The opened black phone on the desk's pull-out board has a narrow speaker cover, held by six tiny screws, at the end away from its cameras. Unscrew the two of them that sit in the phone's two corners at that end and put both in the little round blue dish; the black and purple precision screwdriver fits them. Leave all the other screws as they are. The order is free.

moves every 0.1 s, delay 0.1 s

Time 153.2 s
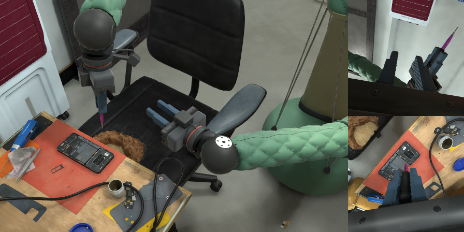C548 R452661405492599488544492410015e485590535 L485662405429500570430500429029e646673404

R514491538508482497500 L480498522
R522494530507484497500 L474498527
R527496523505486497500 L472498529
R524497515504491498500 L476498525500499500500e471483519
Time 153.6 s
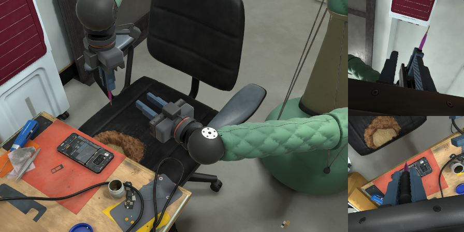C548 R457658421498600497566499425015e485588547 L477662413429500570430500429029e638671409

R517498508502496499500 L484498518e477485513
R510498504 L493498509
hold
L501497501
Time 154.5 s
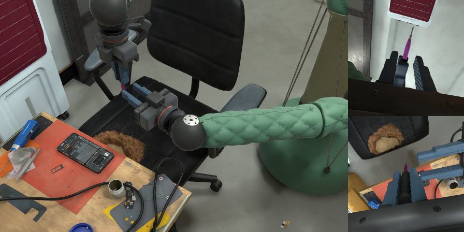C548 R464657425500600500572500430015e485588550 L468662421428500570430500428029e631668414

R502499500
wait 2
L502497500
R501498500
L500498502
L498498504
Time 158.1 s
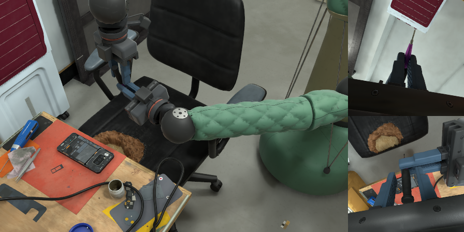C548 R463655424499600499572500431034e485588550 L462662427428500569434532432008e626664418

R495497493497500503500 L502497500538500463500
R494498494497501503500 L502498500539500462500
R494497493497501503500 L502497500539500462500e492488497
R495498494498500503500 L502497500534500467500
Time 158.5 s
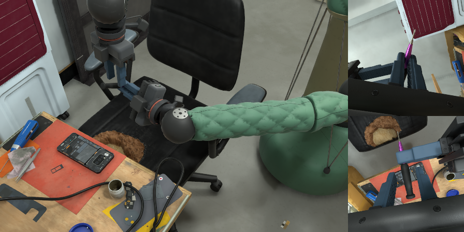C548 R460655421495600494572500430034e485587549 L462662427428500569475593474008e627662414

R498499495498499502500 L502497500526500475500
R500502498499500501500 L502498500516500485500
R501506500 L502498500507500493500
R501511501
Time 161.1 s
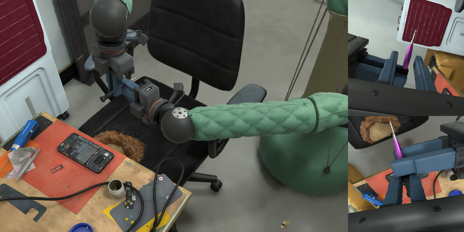C548 R459663419492599493572500430013e485591548 L462662427428500569500600500029e628662413

R492500506 L517498485
R486502506500499500500e500502494 L524497479e511502487
R477508501500498500500e500504486 L530497473e517504482
R470514494500497500500e500509477 L533498470e519505482
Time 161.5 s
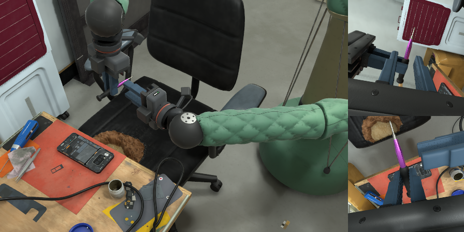C548 R454664421493599493573500431013e485591548 L470661419428500569500600500029e636665405

R464520489500496500500e500513468 L534499468e520505483
R460523486499496500500e501515462 L533498469e519504484
R459523485499496501500 L524497478e511502491
R459523485500496501500 L516497486e504499496
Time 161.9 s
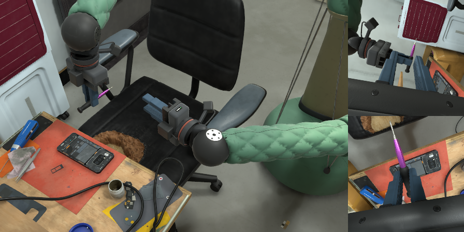C548 R437674416494600492576499435013e485595536 L483662406428500569500600500029e648669397

R460522485500496501500 L508498495
R460523485499495501500 L504498499
R459524485499495502500
R460524485500496502500
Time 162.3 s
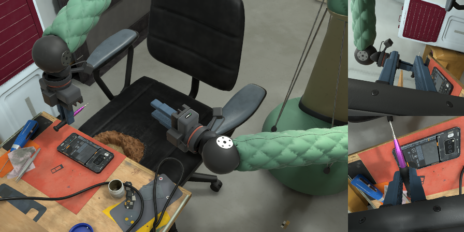C548 R422683410495600492580499440013e487600524 L486662404428500569500600500029e649669396

R468523487500497501500
R479522492500497501500
R489521497 L502497501
R498520500
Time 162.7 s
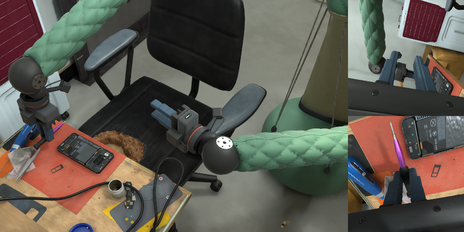C548 R407696404495600491583499445013e494611501 L485662404428500569500600500029e649669396

R502514502
R502508502
R503502501
hold
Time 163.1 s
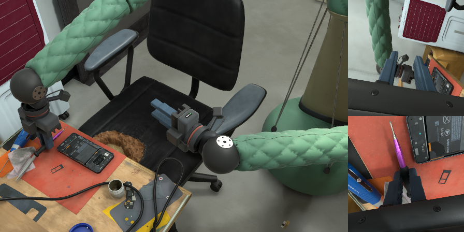C548 R406702404495599491583500445013e495615499 L486661404428500569500600500029e649669396

hold
R503496501
hold
R502498501
R502499501
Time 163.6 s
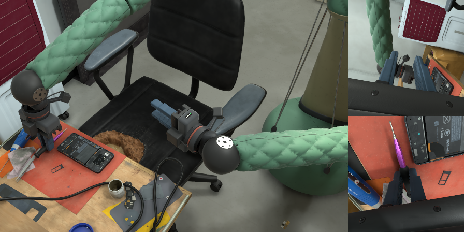C548 R406703404495599491583500445013e495615499 L486662404428500569500600500029e649669396

R503501501
R503502502
R503502502
R503500502
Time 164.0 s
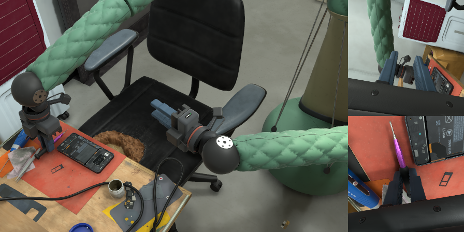C548 R406704404495599491583500445013e496616498 L486662404428500569500600500029e649669396

R503498502
hold
hold
R503497502
hold
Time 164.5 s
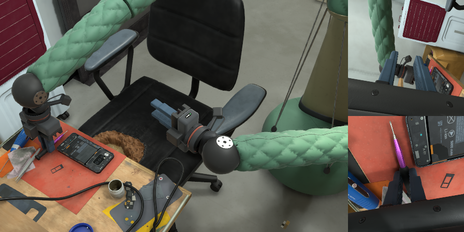C548 R406705404495599491583500445013e496617497 L486662404428500569500600500029e649669396

hold
hold
hold
R502496502
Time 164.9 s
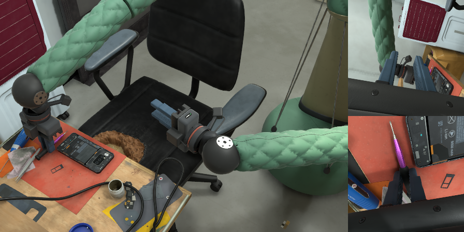C548 R406705404495599491583500445013e496617497 L486662404428500569500600500029e649669396

R502496503
hold
hold
hold
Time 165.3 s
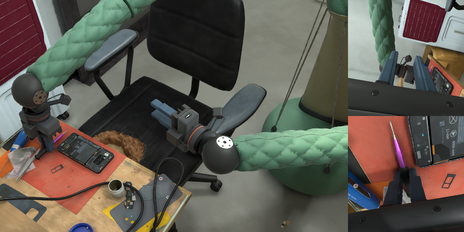C548 R406705405495599491583500445013e496617498 L486662404428500569500600500029e649669396

R503496501500500500511
hold
hold
hold
R504494502
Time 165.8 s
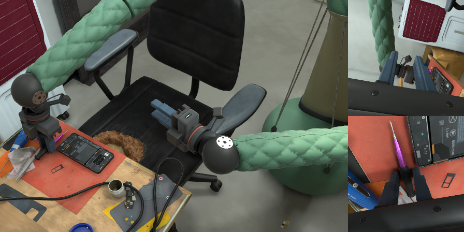C548 R405705404495600491583499445024e496617497 L486662404428500569500600500029e649669396

R504491502
R503485502
R503478501e507496482
R505472502
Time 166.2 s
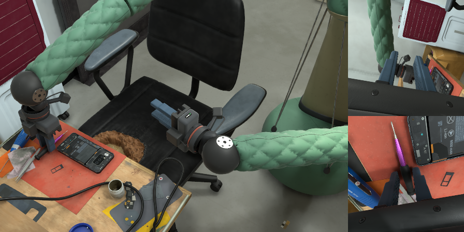C548 R406703405495600492583500445024e495615499 L486662404428500569500600500029e649669396

R508467504
R515467509
R522467512
R526466514
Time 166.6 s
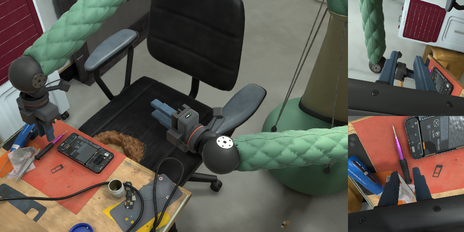C548 R410690407494599491583500445024e489605513 L486662404428500569500600500029e649669396

R527468515500500500500e493485523
R523474512
R516482508
R510490505
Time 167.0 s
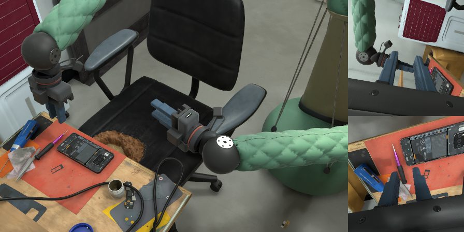C548 R419678412494599491583500445024e486598526 L486661404428500569500600500029e649669396

R505494502
L501498500
hold
hold
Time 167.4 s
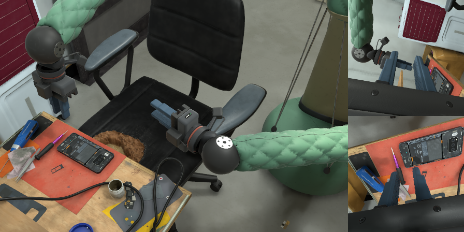C548 R421677413494599491583500445024e486597528 L485662404428500569500600500029e649669396

R502498501
hold
hold
hold
hold
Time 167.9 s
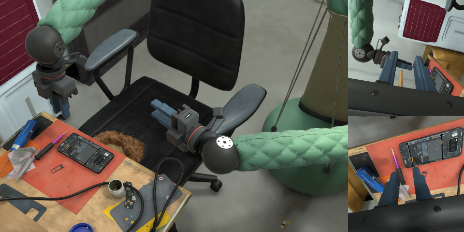C548 R421677413494599491583500445024e486597528 L486662404428500569500600500029e649669396

hold
hold
hold
hold
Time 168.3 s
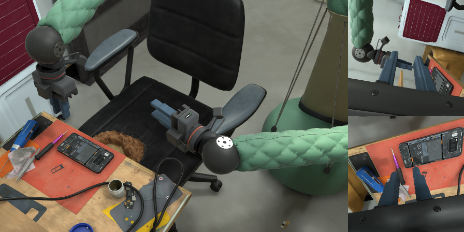C548 R421677413495599491583500445024e486597528 L486662404428500569500600500029e649669396

hold
hold
hold
hold
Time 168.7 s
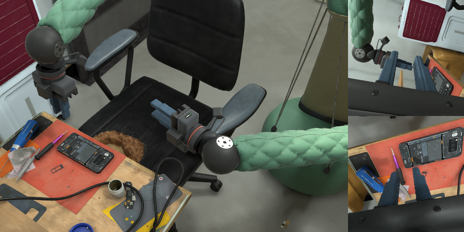C548 R421677413495599491583500445024e486597528 L486662404428500569500600500029e649669396

done
